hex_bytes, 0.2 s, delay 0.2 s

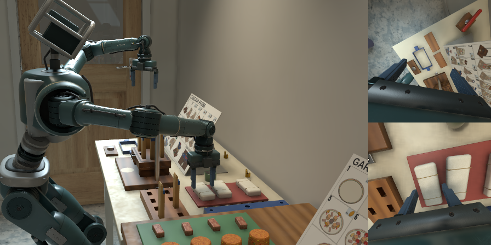R 85 605 1422, 1 100 0, 95 -1 32, 60. L -185 352 2031, 0 100 0, 92 0 -39, 110. Base. Camera 658, 1 26 97, 100 -3 0

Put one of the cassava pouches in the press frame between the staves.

7FF80185E800800800988800800800800800800000800800800
